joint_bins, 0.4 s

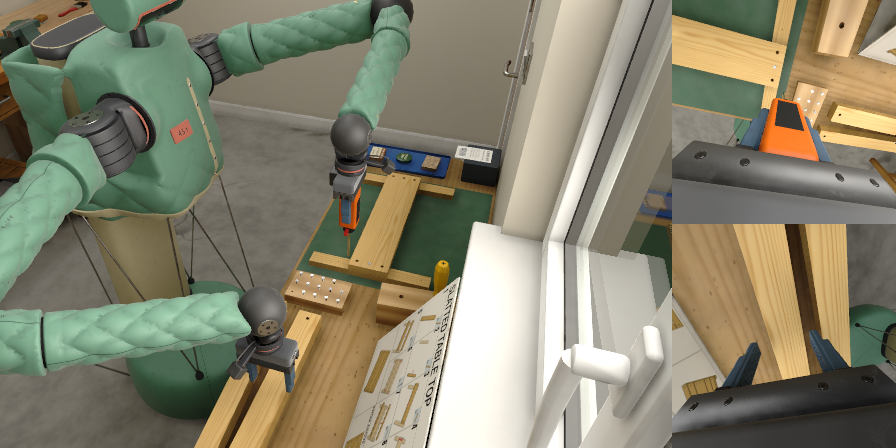R joints 100 83 -112 122 -96 79 -50, 581 -496 80, 0 0 -100, -100 0 0, 69. L joints 107 20 -102 112 102 -78 90, 621 -102 226, 0 0 -100, 1 -100 0, 42. Torso joints 601. Base. Camera 904 -1048 1009, -24 73 -64, 95 32 0

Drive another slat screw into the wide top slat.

128 128 128 128 128 128 128 160 129 106 134 141 128 132 163 74 128 128 128 128
